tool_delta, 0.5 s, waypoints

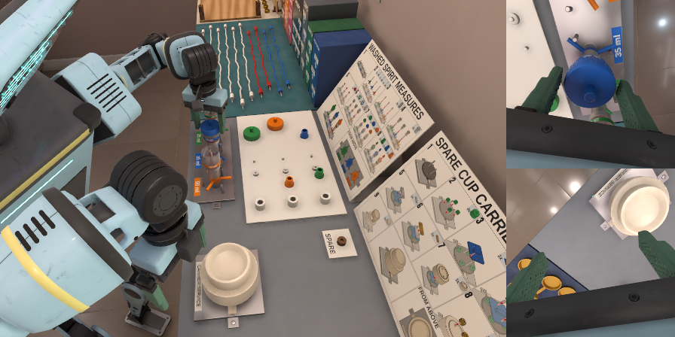R -138 518 279, 0 100 0, 41 0 91, 110. L -149 621 783, -1 100 1, -95 -1 31, 66. Base. Camera 755, -3 71 70, 100 4 0

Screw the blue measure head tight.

R500500499500500500500 L500500500500501431480
